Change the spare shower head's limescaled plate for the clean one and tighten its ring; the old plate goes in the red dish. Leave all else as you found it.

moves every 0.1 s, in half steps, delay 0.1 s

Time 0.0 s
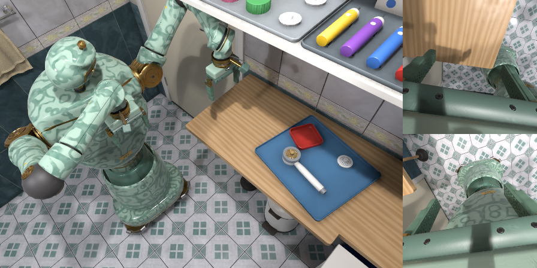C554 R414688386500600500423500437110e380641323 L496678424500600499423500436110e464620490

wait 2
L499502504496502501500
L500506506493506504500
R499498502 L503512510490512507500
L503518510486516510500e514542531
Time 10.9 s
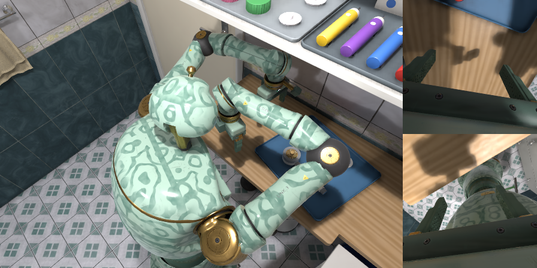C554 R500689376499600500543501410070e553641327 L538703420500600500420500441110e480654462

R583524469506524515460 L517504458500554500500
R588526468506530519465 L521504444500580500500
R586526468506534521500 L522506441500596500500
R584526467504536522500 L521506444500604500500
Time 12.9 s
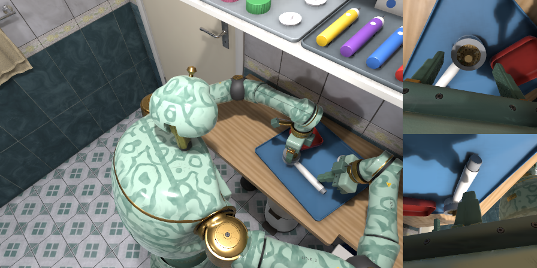C554 R571717350449582527452500412000e566677271 L555716378500600500556500583084e508682429

hold
R496504501 L494508502
R490512501500502500500 L490522501
R487518500 L490532501
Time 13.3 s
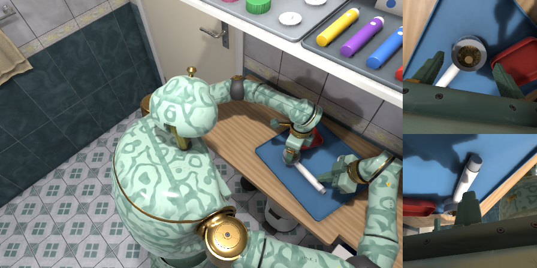C554 R571718350449582527452500412000e566677271 L554718378500600500556500583084e508682429

R492520500 L494530500
R496518501 L496520499
R498514501
R499510498
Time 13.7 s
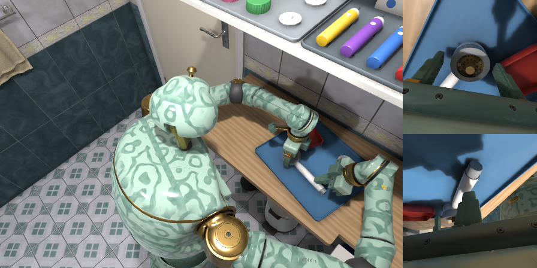C554 R569722350450582528452500412000e566679270 L553723378500600500556500583084e507687430

R499508498
R500508500
R500512500
hold
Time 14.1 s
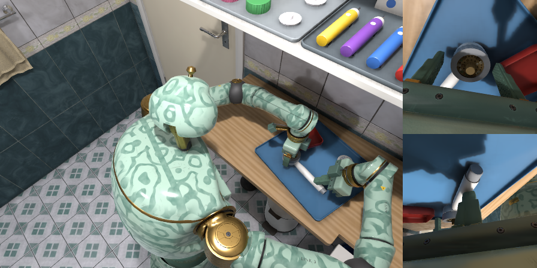C554 R569723350450582528452500412000e566680270 L553723378500600500556500583084e507687430

R498514501
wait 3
L502500501
hold
L502500501
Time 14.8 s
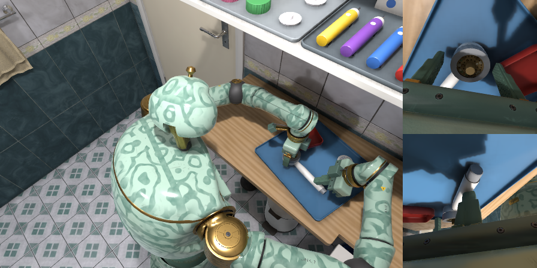C554 R569723350449582528452500412000e566680270 L553723378500600500556500583084e507687430

hold
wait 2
L500500500500500500466
hold
hold
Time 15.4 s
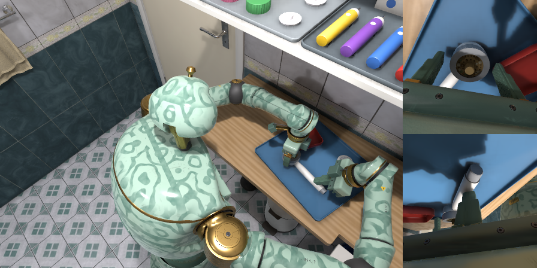C554 R569723350449582528452500412000e566680270 L553723378500600500556500583079e507687430

hold
L502500499500484500500
L500500500500454500500
L500500500500426500500
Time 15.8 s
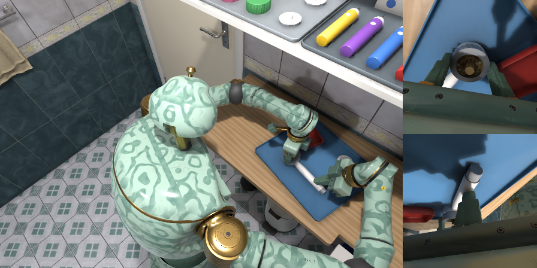C554 R569723350449582528452500412000e566680270 L553723378500600500553500585061e507687430

L500500500500408500500
R498512501 L500500500500400500500e500470508
R498510501 L500500500500398500500
L501500502500396500500
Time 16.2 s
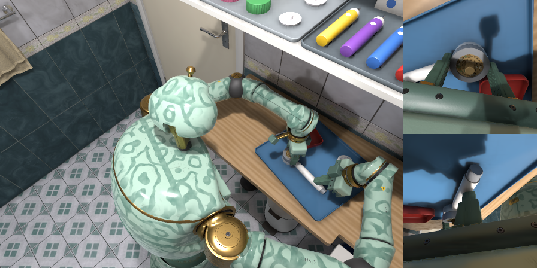C554 R569723350449582528452500412000e566680270 L554723378500600500492500600061e507681432

L501500502500396500500
L501500502500396500500
L501500502500396500500
L501500502500398500500
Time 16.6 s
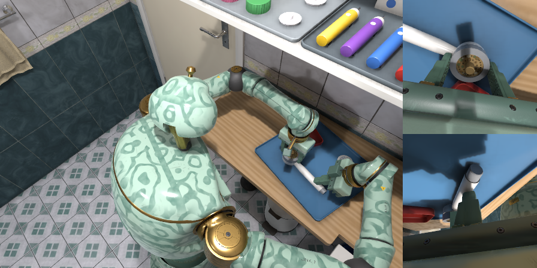C554 R569723350450582528452500412000e565680270 L554723378500600500425500566061e507673433

L499500502500396500500
L499500502500396500500e498470501
L499500502502396499500
L499500502502398499500
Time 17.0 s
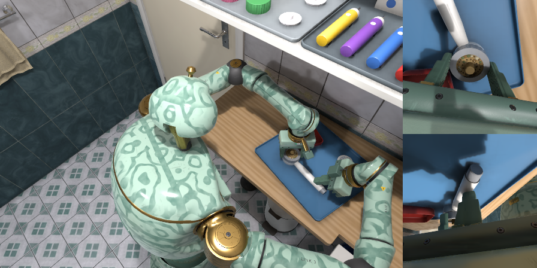C554 R569723350449582528452500412000e566680270 L554723378500600500400500496061e507665433

L498500501500398500500
R500510500 L496500501501396502500
L496500501502396501500
L496500501502396501500
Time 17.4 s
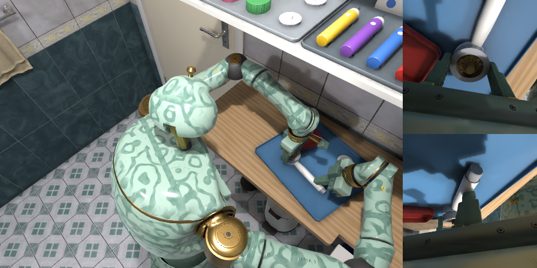C554 R569723350449581528452500412000e566680270 L554723378500600500430500428061e507657432

L496500501502398501500
L496500501502398501500
L496500501502396501500
L496500501502402501500
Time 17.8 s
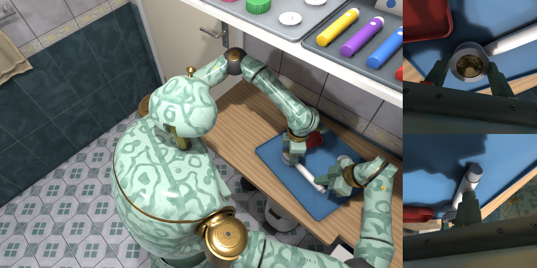C554 R569723350449581528452500412000e566680270 L554722378500600500499500400061e506649429

L498502501502416501500
L498502501502442501500
L498502501502472501500
L498502501502492501511
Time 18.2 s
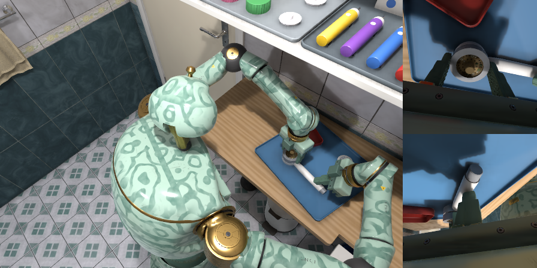C554 R569723350449582528452500412000e566680270 L554722378500600499556499417061e505643426

hold
hold
hold
L500498500500518500500
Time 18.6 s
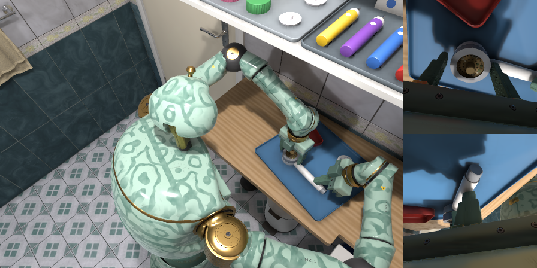C554 R569723350449582528452500412000e566680270 L554723378500600500559500420072e505643425

L500498500500546500500
L500500500500572500500
L500502500500592500500
L501500502498602501500
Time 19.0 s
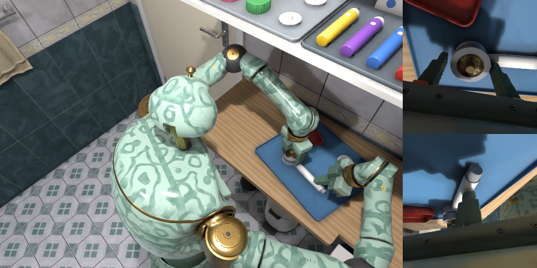C554 R569723350449582528452500412000e566680270 L554722378500600500533500406072e505646427

L502500499498604501500
L502500499500602500500
L500500500500602500500
L500500500500604500500
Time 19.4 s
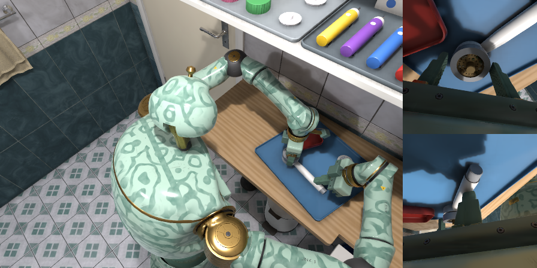C554 R569723350449582528452500412000e566680270 L554722378500600500459500409072e506655431

L502500499500604500500
L502500499500604500500
L500500500500602500500
L500500500500604500500
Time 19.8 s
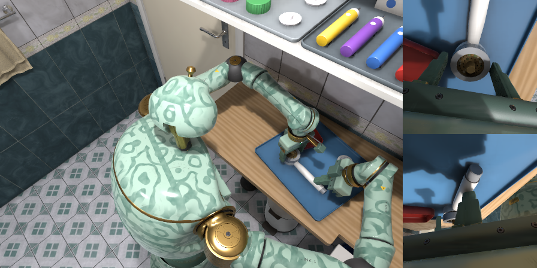C554 R569723350449582528452500412000e566680270 L554722378500600500407500462072e507663433

L500500500500604500500
L502502499500604500500
L500502500500602500500
L500500500500604500500
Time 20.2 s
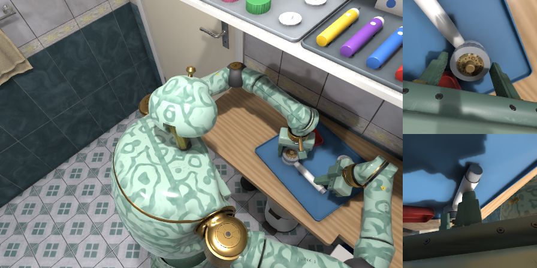C554 R569723350449582528452500412000e566680270 L554722378500600500407500537072e507670433

L500500500500604500500
L502500499500604500500
L502500499500604500500
L500500500500602500500
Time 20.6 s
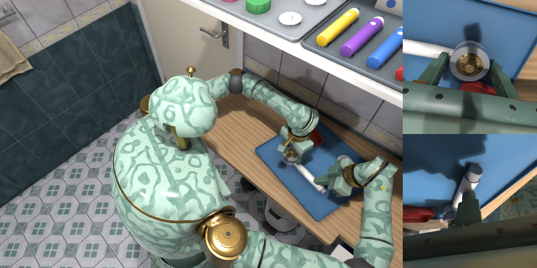C554 R569723350449582528452500412000e566680270 L554723378500600500459500591072e507678433

L500500500500604500500
L500500500500596500500
L502500499500584500500
L502500499500560500500
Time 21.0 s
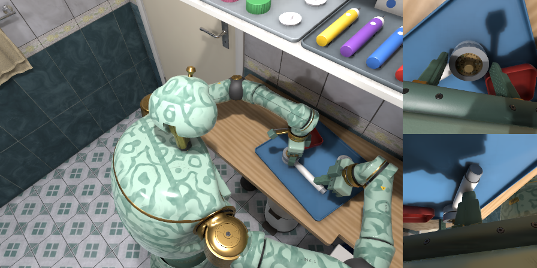C554 R569723350449582528452500412000e566680270 L554722378500600500531500595072e507684431

L500500500500530500500
hold
hold
hold
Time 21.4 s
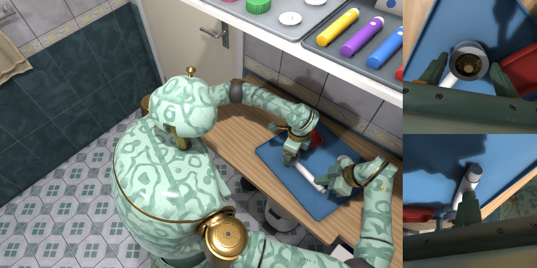C554 R569723350449582528452500412000e566680270 L554722378500600500556500583072e507687430

L499500498
L498500499
L498500499
hold
hold
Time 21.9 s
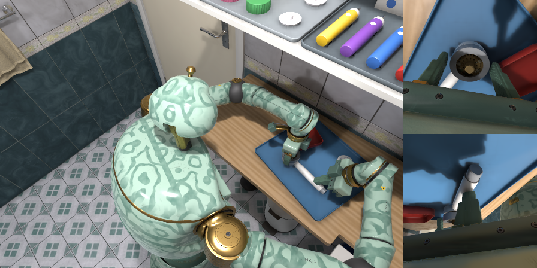C554 R569723350449582528452500412000e566680270 L553722378500600500556500583072e507687430

L500500500500500500478
hold
hold
hold
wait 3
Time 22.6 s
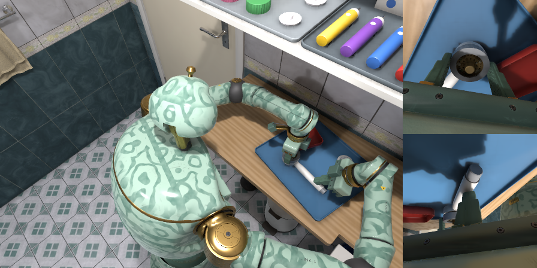C554 R569723350449582528452500412000e566680270 L553722378500600500556500583061e507687430

hold
L500500500500484500500
L500500500500454500500e501490504
L500500500500428500500
L500500500500410500500
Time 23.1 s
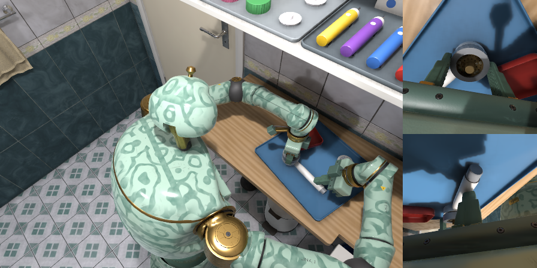C554 R569723350449582528452500412000e566680270 L553722378500600500536500593061e507685431

L500500500500400500500
L500500500500396500500
L500500500500396500500e500468506
L500500500500396500500
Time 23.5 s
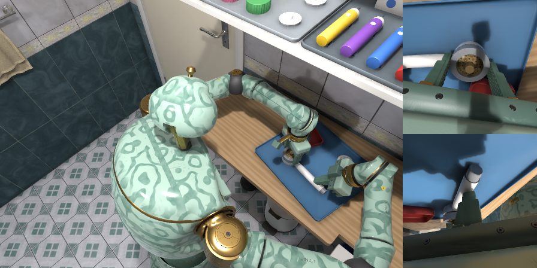C554 R569723350449582528452500412000e566680270 L553722378500600500465500594061e507678433

L498500501500396500500
L498500501500396500500
L498500501501396502500
L498500501501396502500
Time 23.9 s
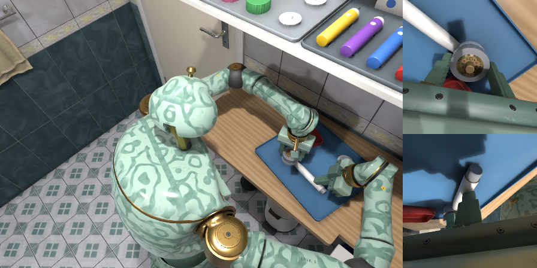C554 R569723350449581528452500412000e566680270 L553722378500600500410500543061e507670433

L498500501500398500500
L498500501502398499500
L496502501501396502500
L496502501501396502500
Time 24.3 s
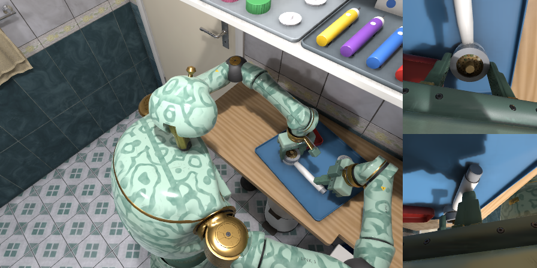C554 R569723350449581528452500412000e566680270 L554722378501600500405501469061e507662433

L496502501501396502500
L496502501501396502500
L496502501501396502500
L496502499502398501500
